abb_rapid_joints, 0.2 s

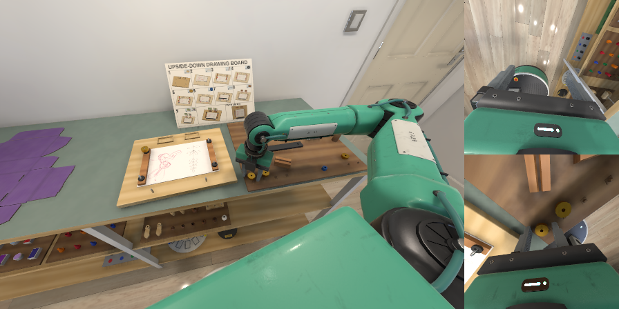R joints 87 59 -90 134 -92 89 -59, 411 -230 27, 0 0 -100, -72 -69 0, 43. L joints 98 130 -93 128 -91 95 -103, 200 602 44, 0 -1 -100, 98 -19 0, 110. Torso joints 492. Base. Head -23 46. Camera 126 -31 485, 64 -27 -72, -39 -92 0
T_ROB_R: MoveAbsJ [87.2,59.0,-90.0,133.5,-92.5,89.3,-59.3], vmax, fine, tool0;
T_ROB_R: g_MoveTo 43.0;
T_ROB_L: MoveAbsJ [97.6,130.0,-92.9,127.6,-91.3,95.2,-103.2], vmax, fine, tool0;
T_ROB_L: g_MoveTo 110.0;
Set_torso [492.4];
Set_base [0.0,0.0,0.0];
Set_head [-23.1,45.7];

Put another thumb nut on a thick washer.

T_ROB_R: MoveAbsJ [87.0,58.8,-90.1,133.5,-92.7,89.2,-59.1], vmax, fine, tool0;
T_ROB_R: g_MoveTo 3.0;
